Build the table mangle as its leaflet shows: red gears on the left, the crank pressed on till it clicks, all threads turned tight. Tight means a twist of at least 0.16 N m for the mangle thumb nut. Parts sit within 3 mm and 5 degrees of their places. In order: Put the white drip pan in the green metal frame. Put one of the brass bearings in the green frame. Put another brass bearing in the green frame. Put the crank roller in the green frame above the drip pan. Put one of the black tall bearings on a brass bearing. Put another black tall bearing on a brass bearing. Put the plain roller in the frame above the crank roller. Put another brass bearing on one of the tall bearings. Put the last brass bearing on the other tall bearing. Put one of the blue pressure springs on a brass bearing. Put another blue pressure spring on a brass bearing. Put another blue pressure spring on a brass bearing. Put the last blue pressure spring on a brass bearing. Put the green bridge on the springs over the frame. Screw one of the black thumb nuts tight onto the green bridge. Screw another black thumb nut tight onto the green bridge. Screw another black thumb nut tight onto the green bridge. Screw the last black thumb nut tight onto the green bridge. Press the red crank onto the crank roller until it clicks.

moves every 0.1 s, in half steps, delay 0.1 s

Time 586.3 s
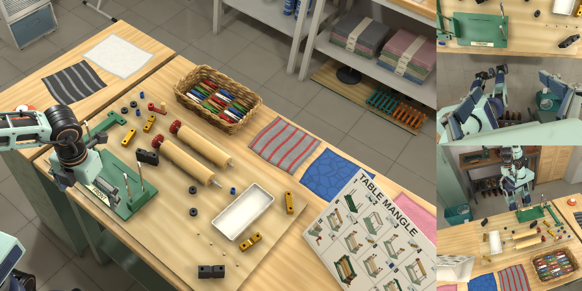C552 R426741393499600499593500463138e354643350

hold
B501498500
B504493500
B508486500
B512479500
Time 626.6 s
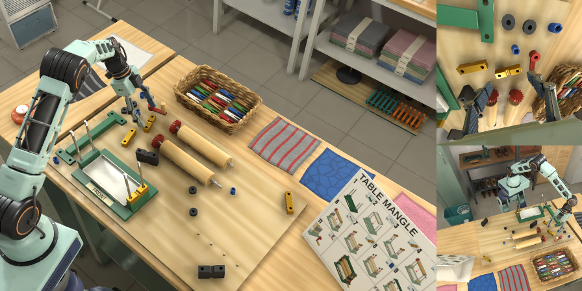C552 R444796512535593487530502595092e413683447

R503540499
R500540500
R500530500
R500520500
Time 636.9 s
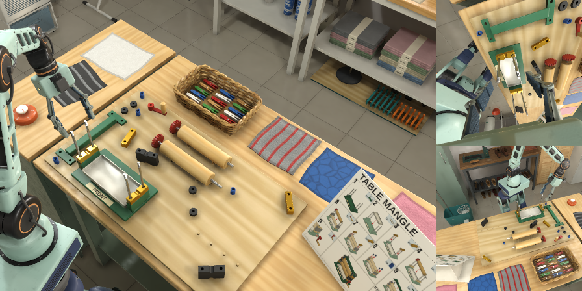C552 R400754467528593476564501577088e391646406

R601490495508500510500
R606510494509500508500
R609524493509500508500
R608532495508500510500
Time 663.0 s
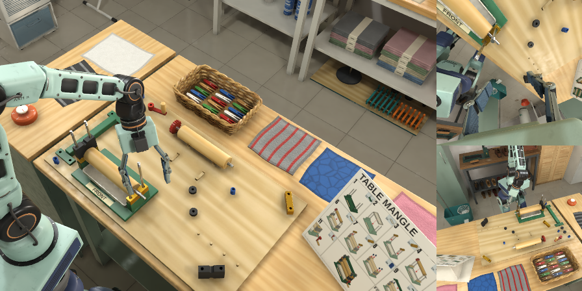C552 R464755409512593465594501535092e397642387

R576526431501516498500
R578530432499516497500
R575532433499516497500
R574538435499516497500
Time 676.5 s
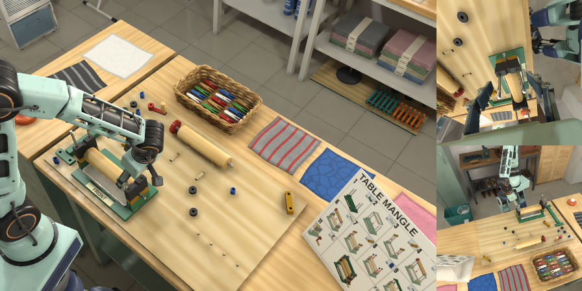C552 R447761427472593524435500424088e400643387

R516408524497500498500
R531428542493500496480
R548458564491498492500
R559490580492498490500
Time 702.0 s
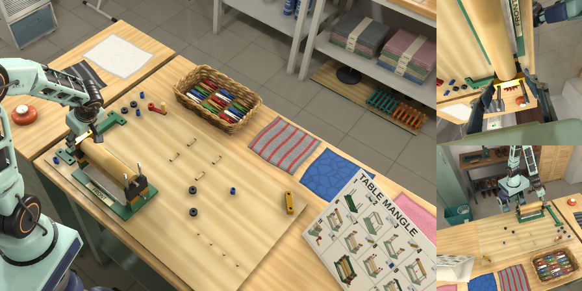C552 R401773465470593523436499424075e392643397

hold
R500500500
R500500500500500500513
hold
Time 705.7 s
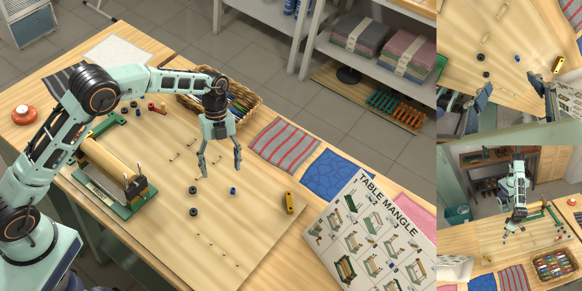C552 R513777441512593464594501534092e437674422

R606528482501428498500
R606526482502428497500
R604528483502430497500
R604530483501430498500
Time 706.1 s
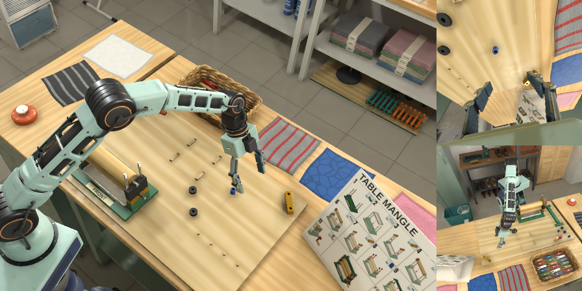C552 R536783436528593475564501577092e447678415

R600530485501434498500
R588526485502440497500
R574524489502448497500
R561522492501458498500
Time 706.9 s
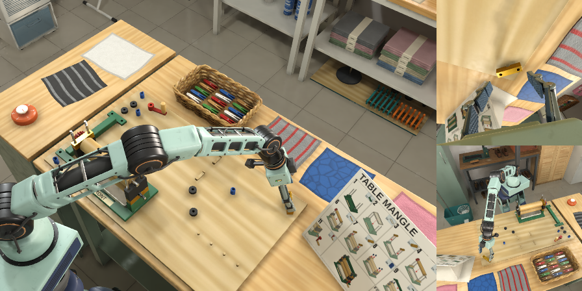C552 R566795431537593500500501600092e466697397

hold
hold
hold
R500516504
R500534504498498499500
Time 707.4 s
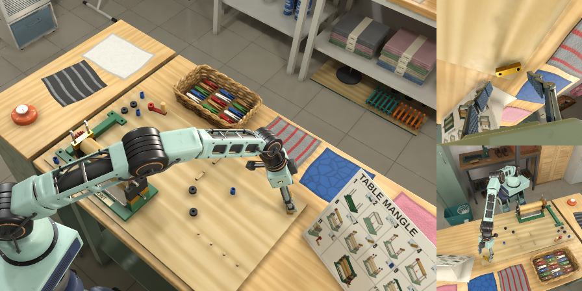C552 R566795431537593500499500600092e466697397

R500544504497498501500
R501540503
R500530500
R500520500
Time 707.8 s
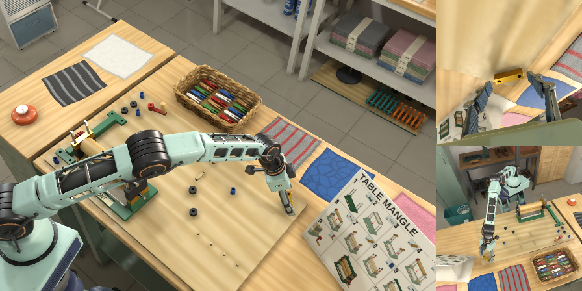C552 R566803431537593499499502600092e467702398

R500510500
hold
hold
R500500500500500500474
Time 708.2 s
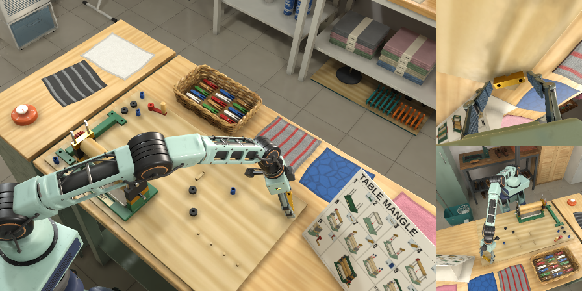C552 R566806431537593499499501600092e468703398

R500500500
hold
hold
hold
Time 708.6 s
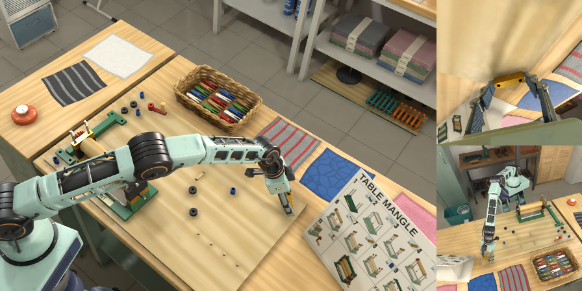C552 R566806431537593499499501600075e468703398

hold
hold
hold
R500480500
R496456500
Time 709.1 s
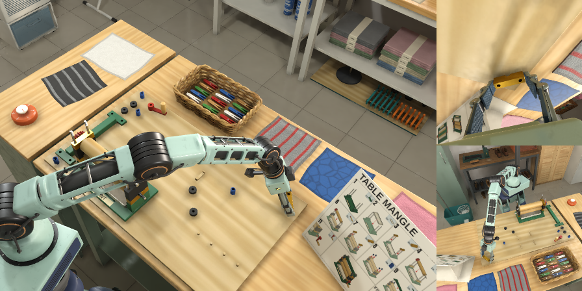C552 R566805431537593499499502600075e467702398

R483426501500502500500
R462410501500506500500
R439410501500510500500
R420420501500512500500
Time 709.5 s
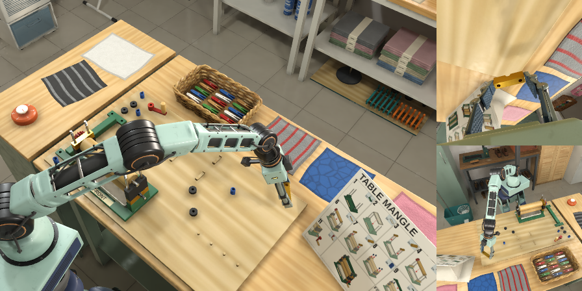C552 R561790431537593498502501600075e463692397

R410434502500514500500
R403438502501516503500
R401446501501518503500
R398450502499518502500
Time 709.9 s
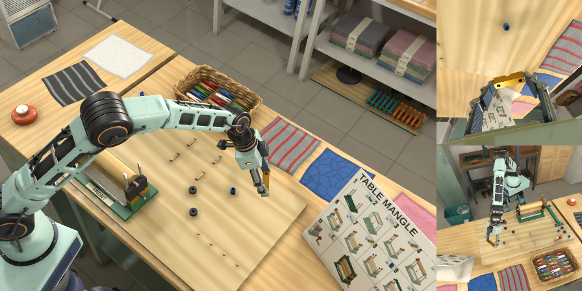C552 R538774431537593494514501599075e444667398

R396456503499518502500
R396458503499518502500
R394460502499518502500
R392462501499518502500
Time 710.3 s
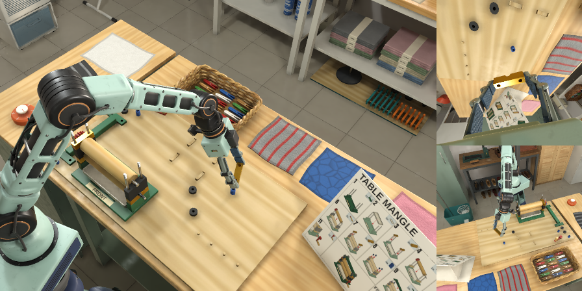C552 R519766432536593490525501597075e431657398

R391464502501518503500
R391466502501518503500
R391468502499518502500
R390470501499518502500
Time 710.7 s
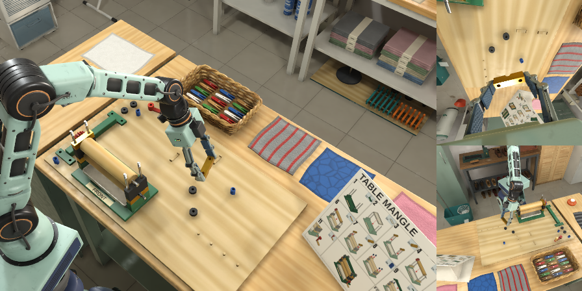C552 R495758432534593485538501593075e414648395

R390472501499518502500
R389472503499518502500
R386474504500518500500
R390478501499518502500
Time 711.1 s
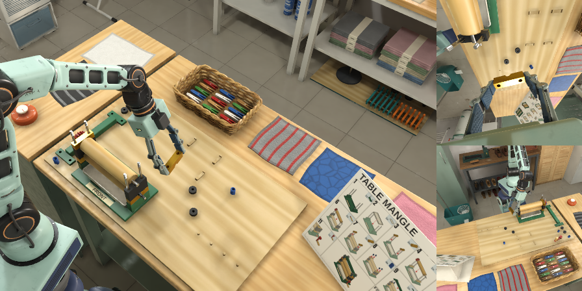C552 R471752432533592480550501587075e399643389

R394482502501518503500
R400486503501518503500
R415492502499516502500
R432496504499512502500
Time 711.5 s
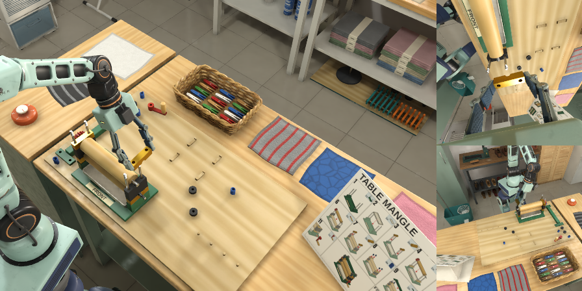C552 R449748432530593477560500580075e389641382

R454504503499508502500
R471506501
R487506502
hold
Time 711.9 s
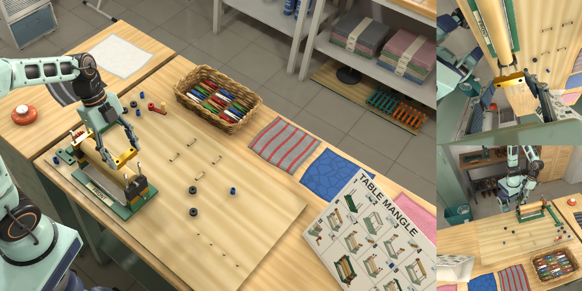C552 R440749432529592475564501577075e386641381

hold
R500498500
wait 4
R501500498500502500500
R505502496
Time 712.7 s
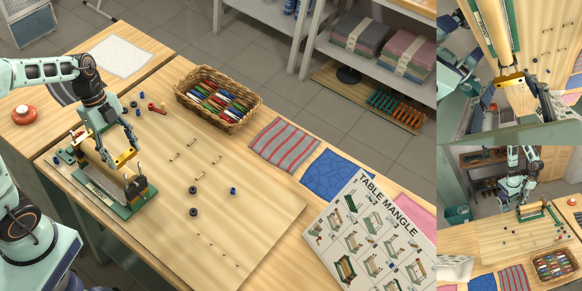C552 R440749432528592475564501577075e386641381

R507504492
R507504492
R507502492
R509502493
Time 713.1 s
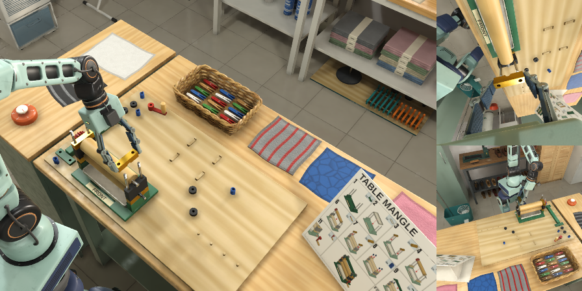C552 R442750431528593474565502576075e386641381

R508504495
R508504495500502500500
R507504492
R507504492
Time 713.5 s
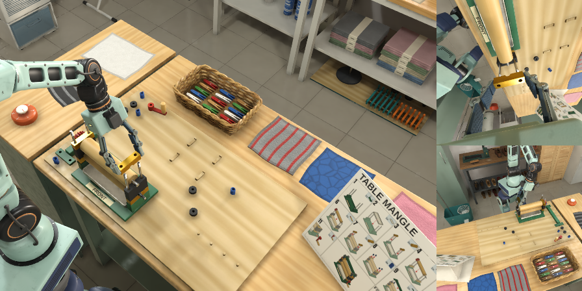C552 R444751429528593474565502576075e387641381

R506504494
R504506498
R501510498
R501510498
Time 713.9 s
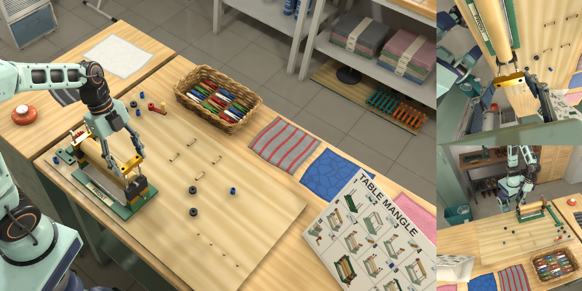C552 R445753429528593474565502576075e388641382

R500510500
R500510500
R500510500
R500508500
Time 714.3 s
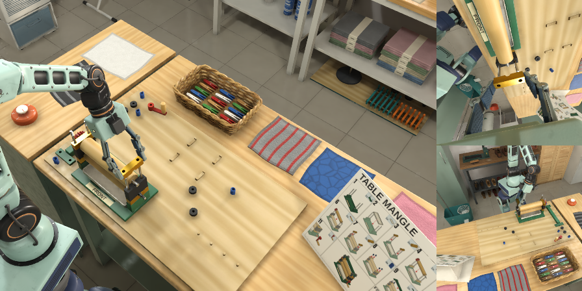C552 R445755428528593474565502576075e389641383

R500508500
R500510500
R500510500
R500510500
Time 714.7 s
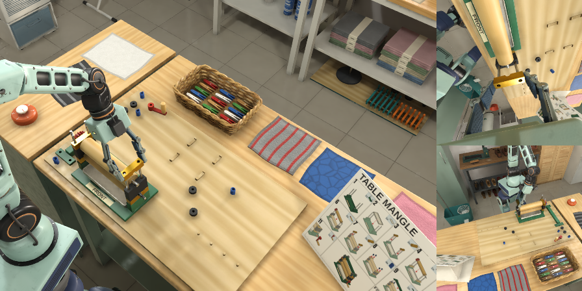C552 R445757428528593474565501576075e389641384

R497506501
hold
R500498500
hold
hold
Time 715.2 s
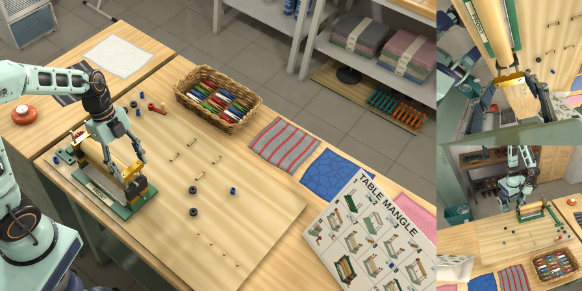C552 R445759428528593474565501576075e390641385

R500516500
R500532500
R499544502
R499544502
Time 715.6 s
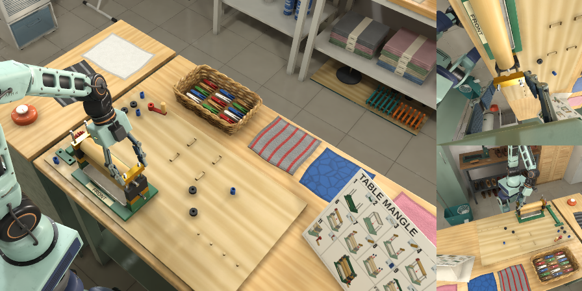C552 R445763428528592474565502576075e392642387

R500540500
R500532500
R500524500
R499514502
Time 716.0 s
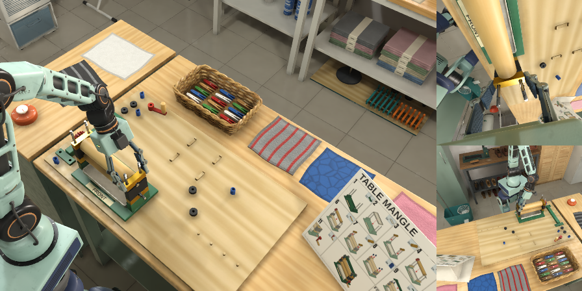C552 R445772428528592474565502576075e397643392

R499506502
hold
hold
R500502500
R500500500503500499513
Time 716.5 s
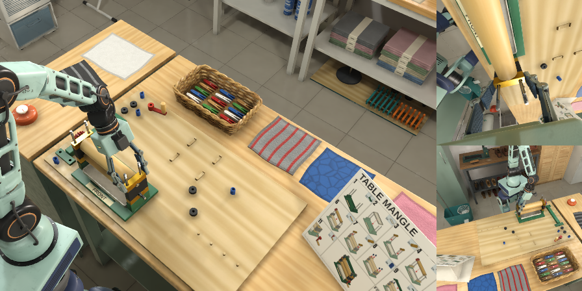C552 R445773428528592473565502576075e398643394

hold
hold
hold
hold
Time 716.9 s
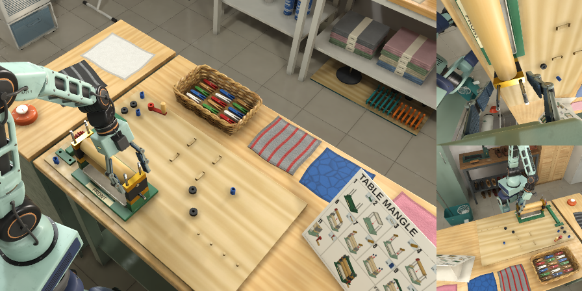C552 R445773428528593474565501576089e398643393

hold
R500480500
R500460500
R498440499
R499430497
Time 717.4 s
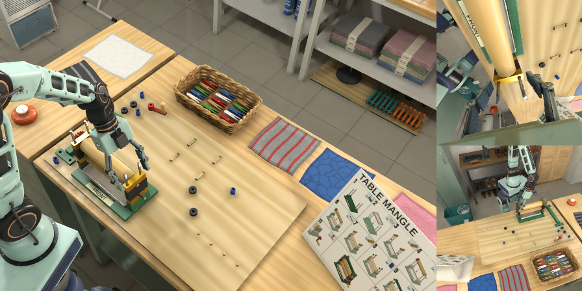C552 R445769429528593475565501576088e395642390

R501436498
R498450499497502501500
R489464507499508502500
R473472514502516501460
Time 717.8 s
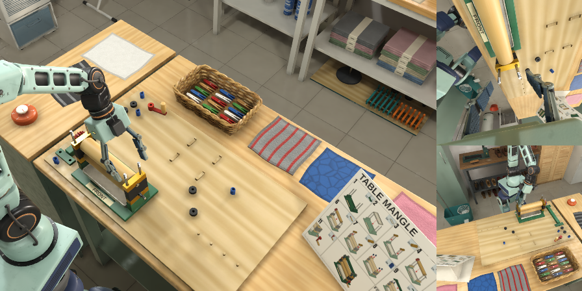C552 R444754429527593474566502575088e388641382

R449476527503530502460
R429478537504540505460
R417480546504548505460
R407482549507554504472
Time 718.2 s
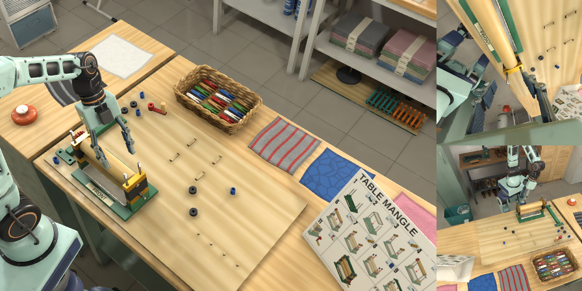C552 R432749435519594471582501557056e388641384

R405486550507554504500
R405488550507554504500
R404492552510556503500
R404496552510556503500
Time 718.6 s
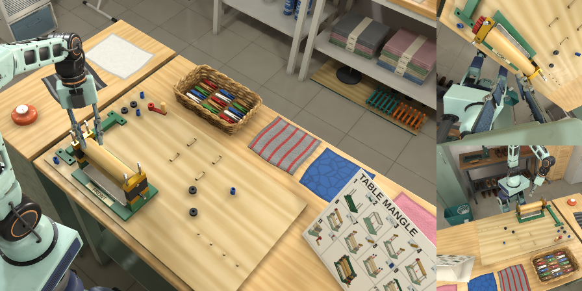C552 R414745445507595470597500525035e389641388

R405500550508556502500
R404506552509556501500
R406514551509554501500
R406520551509554501500
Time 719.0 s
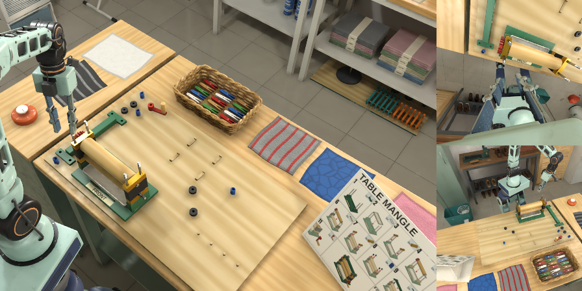C552 R390746457495597476597500478035e389642393

R415532549507550500500
R422546544507546500500
R444564532505532499500
R468580518504520500500
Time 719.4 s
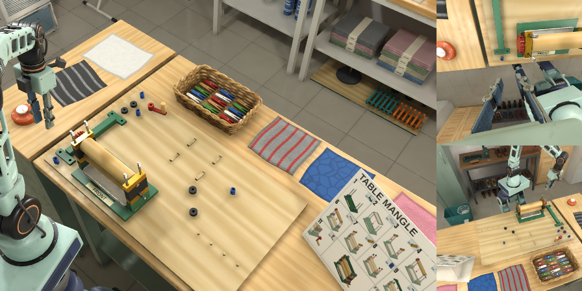C552 R374752466490598482585499448035e390644399

R488594509
R498604503502502501500e521524559
R502602501
R503594502
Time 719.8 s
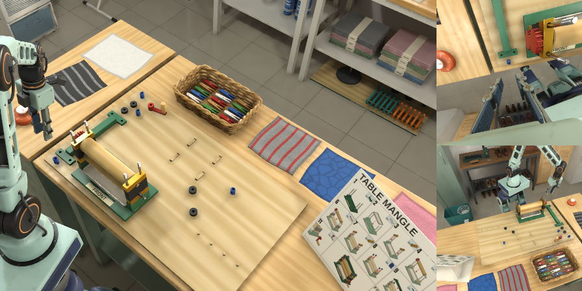C552 R370771468489598484580500440035e392648411

R500578500
R500562500
R500542500
R502528501
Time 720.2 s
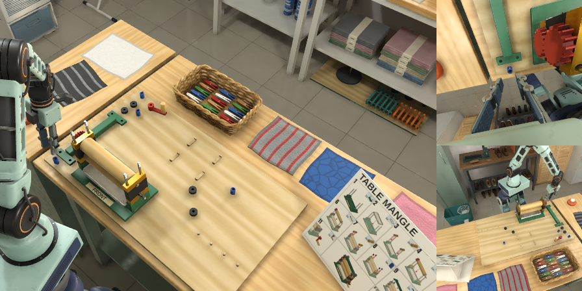C552 R370789468489598484580500440035e395654423

R502512501
hold
hold
hold
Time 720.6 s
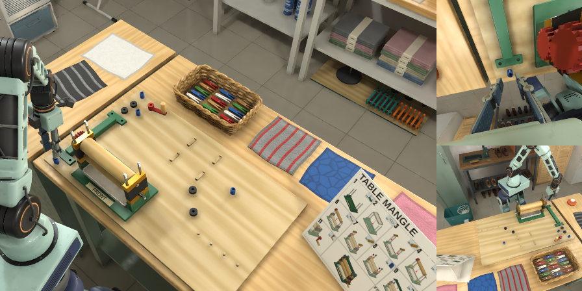C552 R370793468489598485580500440035e395656425

hold
R502516497
R504534493
R505542496
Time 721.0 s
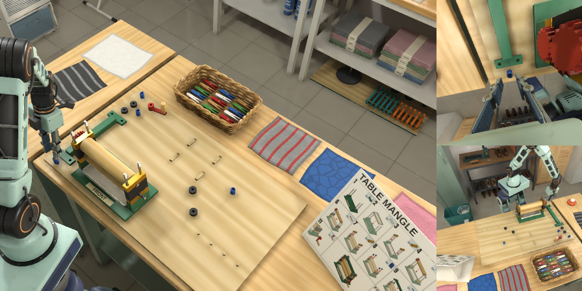C552 R370795467489598485580500440035e395656426

R504542498
R501532498
R498520499
R498510499
